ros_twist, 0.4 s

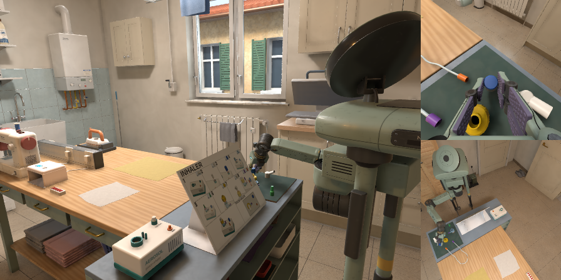R 807 -302 860, 57 -33 -76, -50 -87 0, 26. Base. Camera -123 808 1382, 73 -64 -24, -66 -75 -3

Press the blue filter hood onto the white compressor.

twist: {linear: {x: -0.001, y: 0.000, z: 0.016}, angular: {x: 0.00, y: 0.00, z: 0.00}}
gripper: {position: 0.000}
cmd_vel: {linear: {x: 0.000, y: 0.000}, angular: {z: 0.000}}
